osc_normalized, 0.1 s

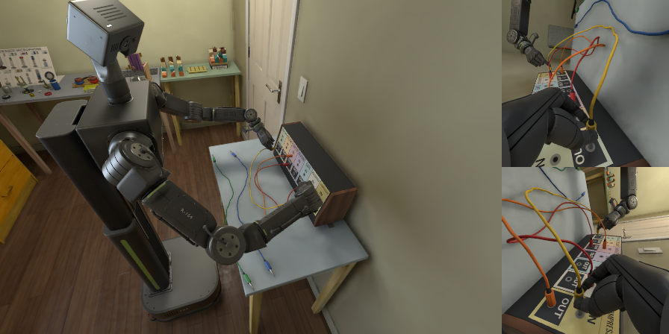R 630 -206 152, 59 6 -80, -7 100 2, 2, tips 12 29 105, 14 49 106, 5 38 53, -8 36 47, -18 35 43. L 622 203 95, 59 -9 -80, 12 99 -3, 2, tips 13 -29 105, 13 -50 105, 5 -38 53, -9 -36 47, -18 -35 43. Base. Camera 238 -688 851, 21 70 -68, 96 -28 1

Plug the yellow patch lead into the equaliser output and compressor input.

[0.026, 0.002, -0.003, 0.000, 0.000, 0.000, 1.00, 0.000, 0.000, 0.000, 0.000, 0.000, 0.000, 0.000, 0.000, 0.000, 0.000, 0.000, 0.000, 0.000, 0.000, 0.000, 0.026, -0.003, -0.004, 0.000, 0.000, 0.000, 1.00, 0.000, 0.000, 0.000, 0.000, 0.000, 0.000, 0.000, 0.000, 0.000, 0.000, 0.000, 0.000, 0.000, 0.000, 0.000, 0.000, 0.000, 0.000]
